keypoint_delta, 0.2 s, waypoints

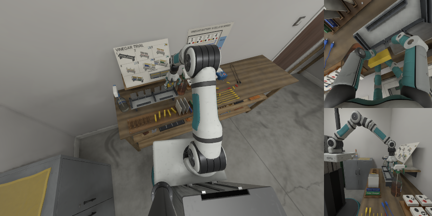R 84 713 693, -3 99 10, -40 -10 91, 32, tips 0 -20 148, 58 -19 147, 16 21 149, -15 21 149, -58 -19 147. Base. Head -5 58. Camera 892, 0 85 53, 100 0 0

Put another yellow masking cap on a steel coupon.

R500499500498500504502501496t500500500i500500500m498497499r501499499l500500501
